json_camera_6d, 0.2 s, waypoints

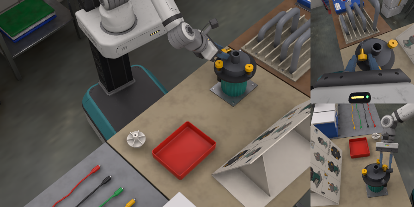R 239 -183 1647, 69 16 70, 43 69 -58, 36. Camera 1368, -9 -62 -78
{"arm": {"position": [0.239, -0.183, 1.647], "rotation": [0.576, -0.707, -0.412, 0.432, 0.690, -0.581], "gripper": 0.036}}

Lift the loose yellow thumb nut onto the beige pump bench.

{"arm": {"position": [0.239, -0.183, 1.647], "rotation": [0.573, -0.711, -0.408, 0.439, 0.686, -0.580], "gripper": 0.016}}
